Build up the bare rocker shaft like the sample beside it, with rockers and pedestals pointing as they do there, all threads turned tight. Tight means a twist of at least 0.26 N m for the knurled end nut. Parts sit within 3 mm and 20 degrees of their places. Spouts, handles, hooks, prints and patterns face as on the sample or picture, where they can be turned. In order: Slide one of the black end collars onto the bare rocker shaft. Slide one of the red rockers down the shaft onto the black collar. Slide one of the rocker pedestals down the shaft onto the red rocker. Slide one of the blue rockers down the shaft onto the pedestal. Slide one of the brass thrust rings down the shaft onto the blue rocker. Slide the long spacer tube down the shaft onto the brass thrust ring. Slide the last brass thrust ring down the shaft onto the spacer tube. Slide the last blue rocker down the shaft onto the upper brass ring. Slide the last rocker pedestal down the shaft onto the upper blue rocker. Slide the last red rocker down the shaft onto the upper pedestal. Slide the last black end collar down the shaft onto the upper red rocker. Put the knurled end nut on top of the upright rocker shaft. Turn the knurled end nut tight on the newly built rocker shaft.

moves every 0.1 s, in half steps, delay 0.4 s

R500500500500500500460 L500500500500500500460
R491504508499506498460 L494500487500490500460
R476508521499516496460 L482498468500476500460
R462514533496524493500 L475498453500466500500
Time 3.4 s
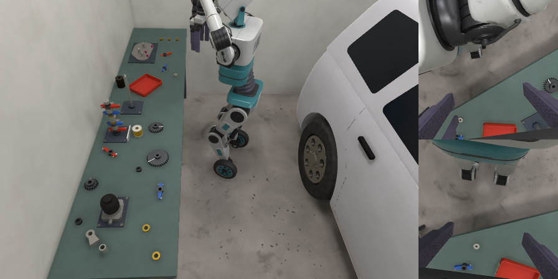C548 R487706640500600500465500406128e506655711 L495681589500600500465500407128e515635520

R453520544495530491500 L471500446500464500500
R449524548495534491500 L480500459498444501460
R449526548495536491500 L493500483497414500461
R450526546493536492460 L499498498497398500500e554470516
R450526546493534492460 L500498500498394501500
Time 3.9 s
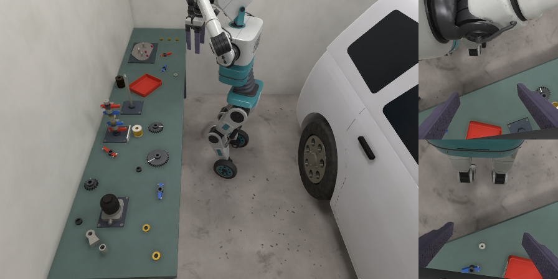C548 R479709647505600496449499414128e506659716 L490681580500600501487501401088e515641514

R450526544493534492467 L500500500500392500500e551476519
R452526542492536494500 L500502500500392500500e527486513
R453528541490536495500 L500500500500392500500e510494505
R455528540490534495500 L500500500500392500500e499502498
R455530540492534497500 L500500500500392500500e496502498
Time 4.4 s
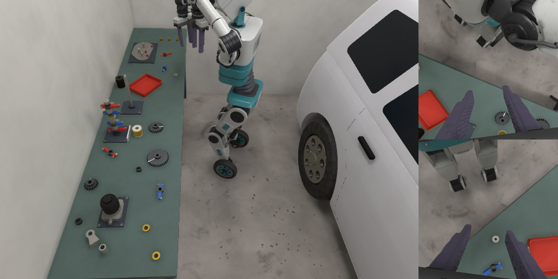C548 R465717659511599487423500436052e507666723 L489681577500600500572500431049e528636518

R456530538492534497500 L500500500500390500500e500500500
R459532538490536498500 L500500500500390500500e503498503
R464534537490536498500 L500500500498392501500e500500500
R465536536489536499500 L499500487501414502500e498512489
R468538533489534499500 L495502467503450503500e506530473
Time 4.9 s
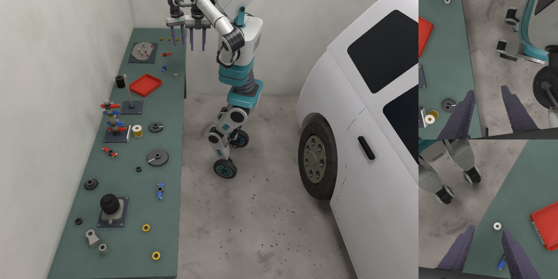C548 R453725671510596475406500465052e508673728 L489681577500600500596500527049e529636518

R471538534489534499500 L491506444504468505500e515546463
R469536538490536501500 L489506430505468509500
R470536545490536501500 L487506424504466510500e538552464
R473536548489534502500 L485508420502466509500e550542478
R472536553490536504500 L483510420502464509500e548542482
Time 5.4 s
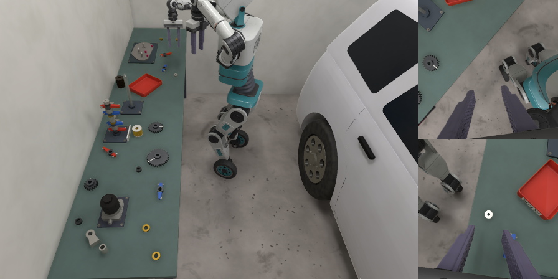C548 R443735681501593463400500499052e511681735 L488681571498600502557499582049e531642513

R472534556490536504500 L481512418501464510500e546540486
R472532562490534504500 L480512417499464511500e558524500
R472532568490534506500 L480514417499464511500e559520504
R473532572490536506500 L479516415499464511500
R472532575491536505500 L477518413498464513500
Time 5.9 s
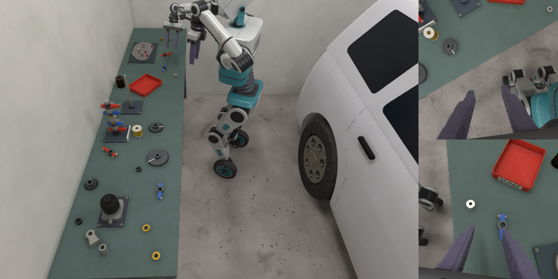C548 R435745695485588456405500533052e518688743 L483684549488599505527499596049e542655506

R471532576492536507500 L475520410496464511500
R472532580491536508500 L475522410496464511500
R471534582492534509500 L470524412496464511500e510526494
R471538579494534508500 L468528409494464511500
R473542566495530507500 L462534405494464511500
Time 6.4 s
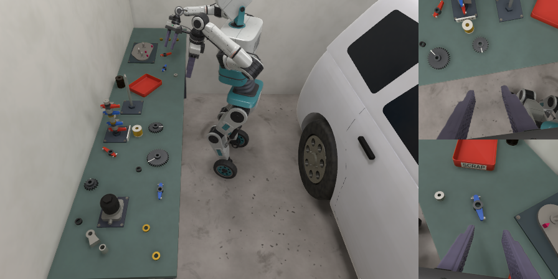C548 R428754715465583456422500562052e526695749 L477689526477597499492499600049e553662505

R474544547495522507500 L459538405494464511500
R483532526498514504500 L458544407494464511500
R492514509 L455548409492464509500
L452552412492464509500
L451554417489464509500e471508488
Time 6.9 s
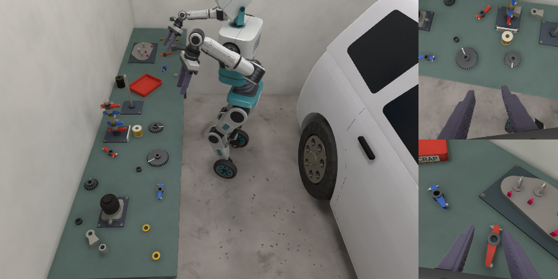C548 R420765734448577463443501582052e529703751 L467698501470595487459499591049e555667504

L450556424489464509500e463506488
L446560430489464509500
L446562436489464509500e447492491
L444564443490464506500e438494490
L445568450490464506500
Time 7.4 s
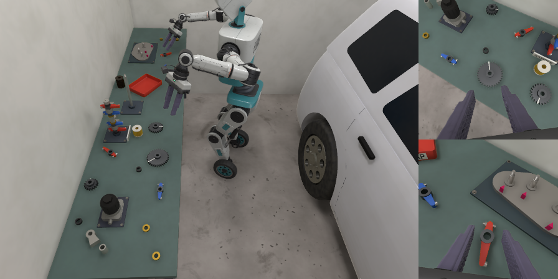C548 R419766735447577465445500583052e529703750 L454712478470591471431500572049e548669501

L442572455487464506500
L440572462487464506500
L440576468488464505500
L440578471487466503500
L439580473487466503500
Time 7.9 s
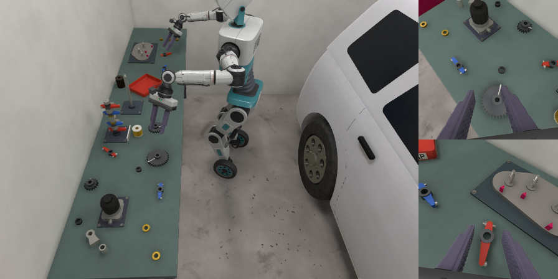C548 R419766735447577465445500583052e529703750 L439731463478586454410500544049e529670499

L442582474487466503500
L445584471489466502500
L456578474490472501500
L470566478492482499500
L484542485493490501500
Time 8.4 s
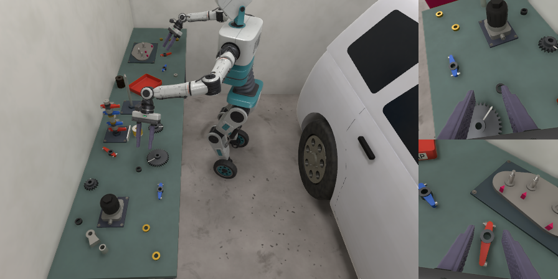C548 R419766735447577465445500583052e529703750 L423753456493580441401500512049e501686501

hold
L500502497
hold
hold
L501514492
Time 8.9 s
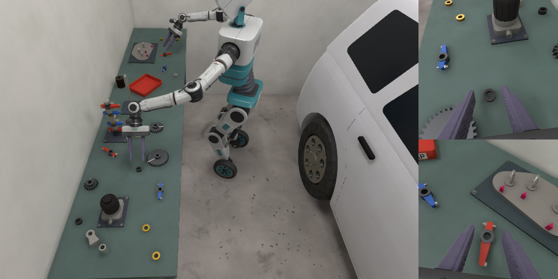C548 R419766735447577465445500583052e529703750 L415767451503577436400500495049e485701510

L501536483
L501548480
L501548480
L501538486
L501524492
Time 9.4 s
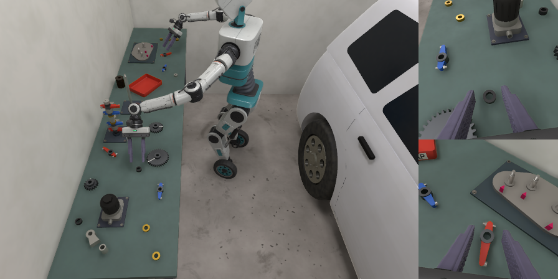C548 R419766735447577465445500583052e529703750 L416771449503576436400500495049e485702511

L500510494
hold
L498500501
L498500501500500500460
L500500500500500500460
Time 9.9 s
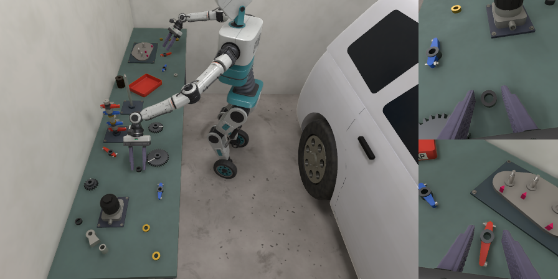C548 R419766735447577465445500583052e529703750 L416779445503576436400500495049e482707514

L500500500500500500460
hold
L500500500500500500465
hold
hold
hold
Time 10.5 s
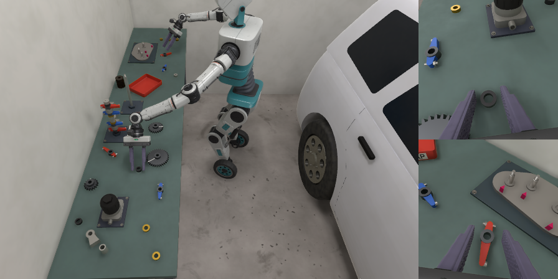C548 R419766735447577465445500583052e529703750 L416780446503576436400500496028e482707514

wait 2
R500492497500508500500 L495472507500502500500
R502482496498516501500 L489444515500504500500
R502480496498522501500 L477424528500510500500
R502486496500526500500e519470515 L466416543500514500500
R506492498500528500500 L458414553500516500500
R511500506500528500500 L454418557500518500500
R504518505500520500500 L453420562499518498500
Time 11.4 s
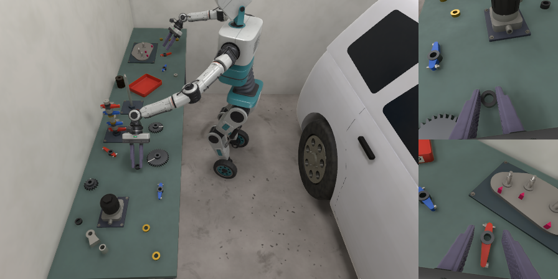C548 R420764735444576469452500588052e532701753 L414771448501576435400500498028e484702511

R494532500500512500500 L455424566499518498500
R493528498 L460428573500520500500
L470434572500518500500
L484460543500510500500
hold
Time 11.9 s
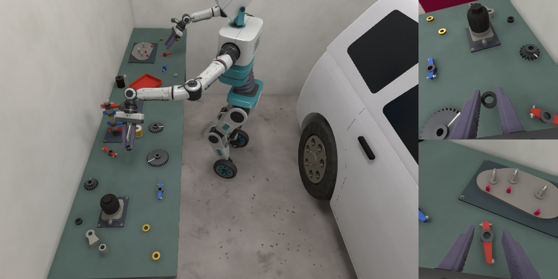C548 R421765735438576483473500596052e535697755 L402748464491576436401500515015e483697511

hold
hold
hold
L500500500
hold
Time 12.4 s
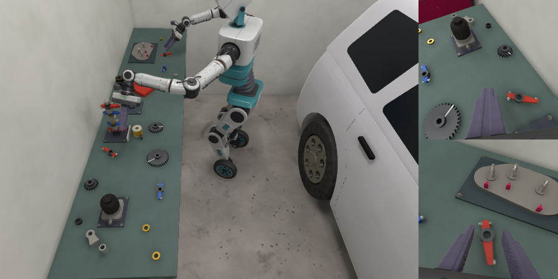C548 R420768735438577483474500597052e534697754 L397737475484576437403500525000e482696512

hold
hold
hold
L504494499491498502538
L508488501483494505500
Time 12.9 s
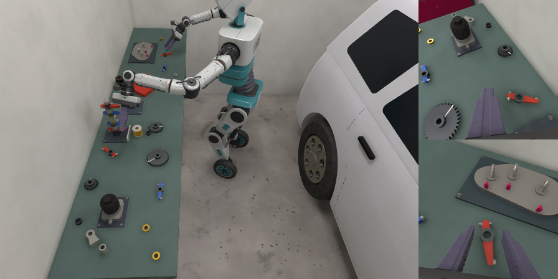C548 R420767735438577483474500597052e534697754 L397737475484576437403500525000e482696512

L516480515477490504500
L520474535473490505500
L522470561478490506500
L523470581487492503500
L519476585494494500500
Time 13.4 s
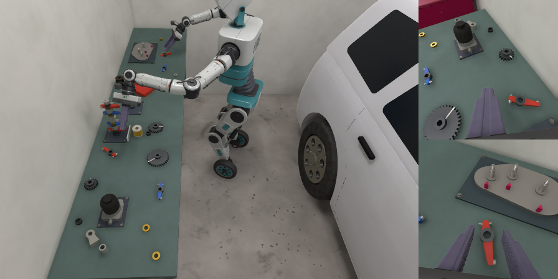C548 R420767735438577483474500597052e534697754 L398735476484570431402500522000e483697511

L513482582e473492521
L509488574503498497500e476464515
L510492560504498499500e482452510
Re500500500 L510496550504498499500e488452511
Re500504500 L510498547504500499500e488454511
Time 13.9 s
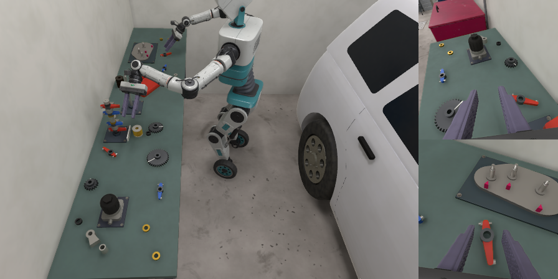C548 R420767735438577483474500597052e534697754 L404728495487559420401500516038e478697515

L514506552506504498500e495468507
L524528567509512498500e503490497
L530552564509522498500e512506489
L533576540509528498500
L530590516510532496500
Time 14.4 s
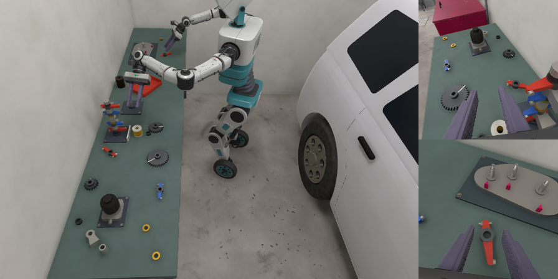C548 R420768735438577483474500597052e534698754 L407726511487562422401499515038e475685518

L529594496507532496500
L527594485506532498500
L524592479506532498500
L521582476505528496500
L517566480503522497500
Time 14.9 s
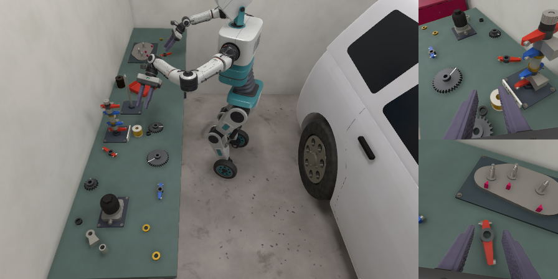C548 R420767735438577483474500597052e534698754 L415744522471568432408500539038e484690510

L511546485502516499500
L506520492
hold
hold
hold
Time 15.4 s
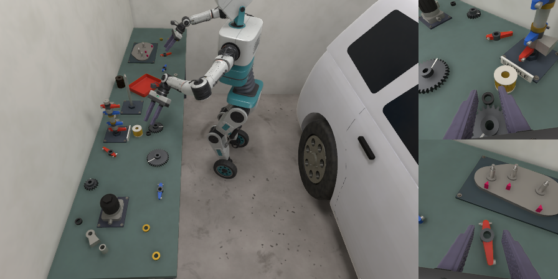C548 R420767735438577483474500597052e534698754 L420766516457570443421500561038e497692503

hold
L499500498
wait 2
L500500500482532476500
L500500500462562451500
L500500500455570443500
L500500500455572443500
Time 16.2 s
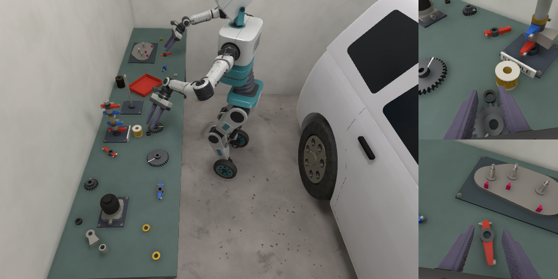C548 R420767735438577483474500597052e534698754 L421768516456570444422500562038e498692502

L500500500455574443500
L500500500455572443500
L500500500455572443500
L500500500455572443500
L500500500455572443500
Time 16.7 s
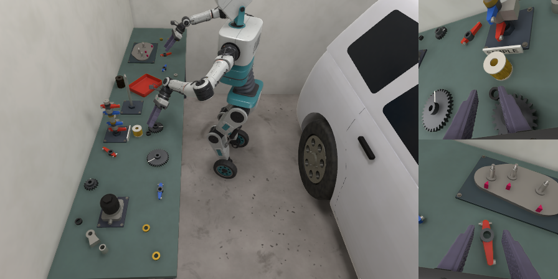C548 R420767735438577483474500597052e534698754 L421768516456571445479552583038e498692502

L500500500455574443500
L500500500455574443500
L500500500454572445500
L500500500454572445500
L500500500454572442500
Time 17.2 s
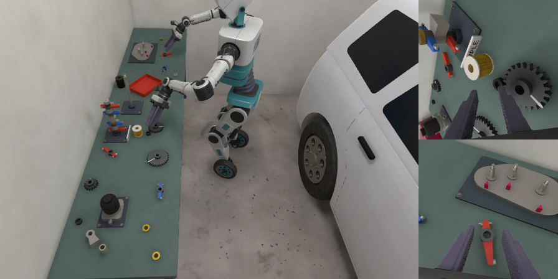C548 R420767735438577483474500597052e534698754 L421768516456571445561569540038e498692502

L500500500454572442500
L500500500458566446500
L500500500474542467500
hold
hold
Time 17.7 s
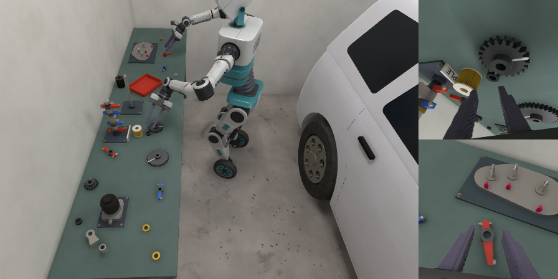C548 R420767735438577483474500597052e534698754 L421768516456571445589525461038e498692502

hold
L493520492
L488540486
L488546484
L490540485
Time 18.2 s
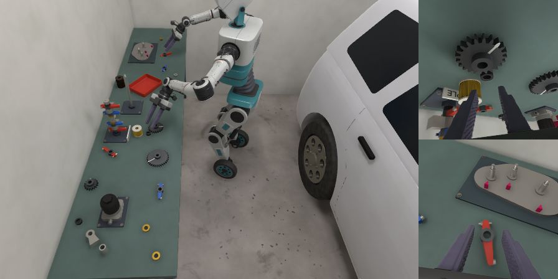C548 R420767735438577483474500597052e534698754 L421768516456570445578500438038e498692502

L492528488
L495518494
hold
L500502500
L500500500500500500462
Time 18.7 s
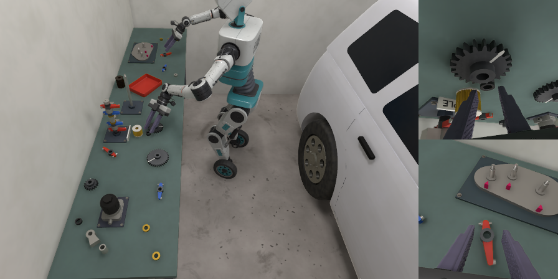C548 R420767735438577483474500597052e534698754 L418777512456570444578500438038e495693504

hold
hold
hold
hold
hold
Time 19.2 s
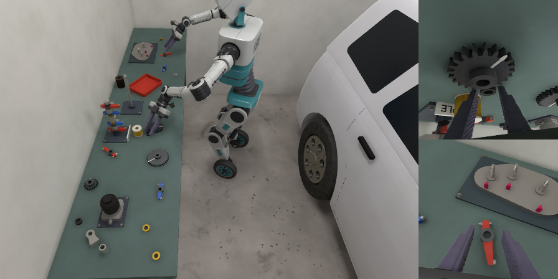C548 R420767735438577483474500597052e534698754 L417779512456570445578500438028e494694504

L505476506503500497500
L509452513506500495500
L513448523515498490500
L517456528522496483500
L516470531527494479500
L516484531528494478500
L515492532528496478500
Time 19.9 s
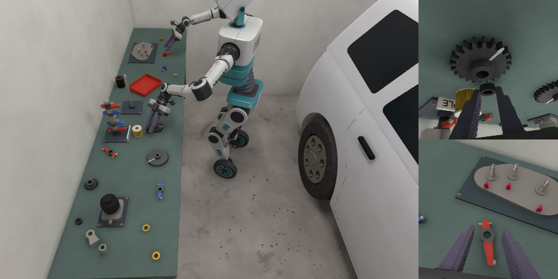C548 R420767735438577483474500597052e534698754 L419772514458574447578500438028e498691502

L515494532528496478500
L516496534528496481500
L519498537528496481500
L519500539528496481500
L517500541530496479500
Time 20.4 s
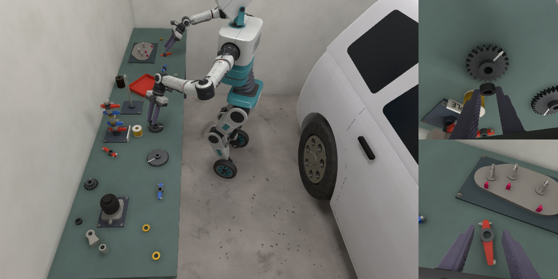C548 R420767735438577483474500597052e534698754 L424766522477592468581500441028e499690502

L520500541531496481500
L521500542530496482500
L521502542530494482500
L519506542531494481500
L520506541531496481500
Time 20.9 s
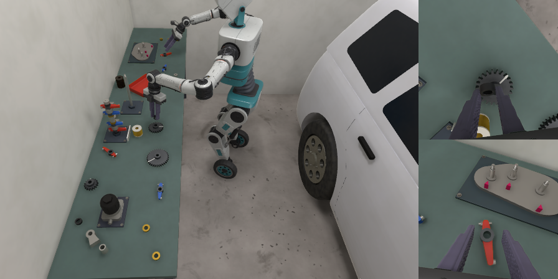C548 R420767735438577483474500597052e534698754 L428766533497600494583500445028e497690503

L522508540530496482500
L522510537530496482500
L520510535530496482500
L520512535530496482500
L522514534531496484500
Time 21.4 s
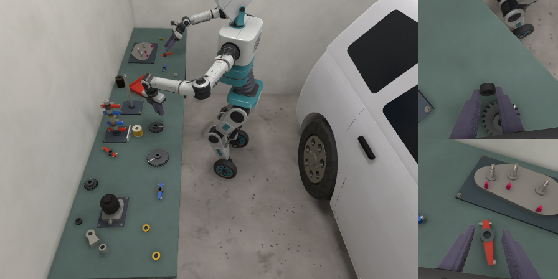C548 R420767735438577483474500597052e534698754 L434767545514596523586500448028e495691504

L521522533531496484500
L518530530529496485500
L514540522522496489500
L510542515513498494500
L504528507506498498500e485504508
